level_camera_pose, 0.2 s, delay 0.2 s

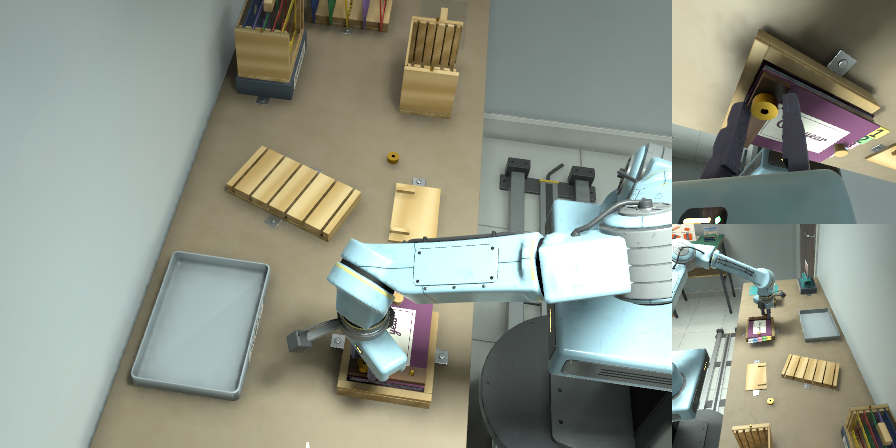R 63 994 551, 0 100 0, -54 0 84, 32. Camera 1859, 2 78 62, 100 -3 0
R516748388500600500446500584032

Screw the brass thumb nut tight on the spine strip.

R514749385500600500400500505032
